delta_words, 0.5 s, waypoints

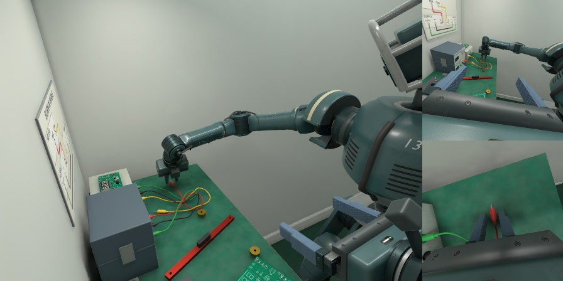R -166 552 807, -17 90 40, 92 -1 40, 27. L 164 287 305, -45 21 87, 88 -3 47, 110. Base. Camera 586, -1 43 90, 100 2 0

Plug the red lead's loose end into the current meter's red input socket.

R left 1 down 19 away 3 tipaway 0 close 27 L right 0 B500500500
